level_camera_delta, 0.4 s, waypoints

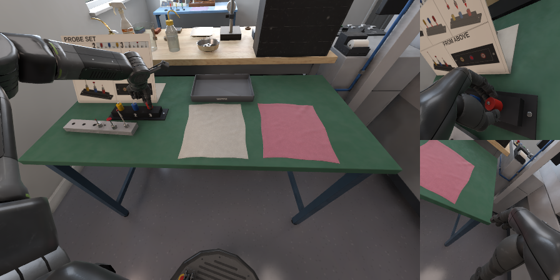R 480 281 106, 0 100 0, 29 0 96, 96, tips 15 -12 123, 21 106 124, 4 106 125, -13 107 122, -28 104 102. L -286 410 583, 0 100 0, 57 0 -82, 17, tips 14 -29 124, 24 -61 125, 7 -62 125, -10 -43 56, -22 -42 51. Base. Camera 1295, -3 75 66, 100 4 0

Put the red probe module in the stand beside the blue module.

R500500500500500500500 L499510499500500500485t502492498i499506497m500502499r500500500l500500500
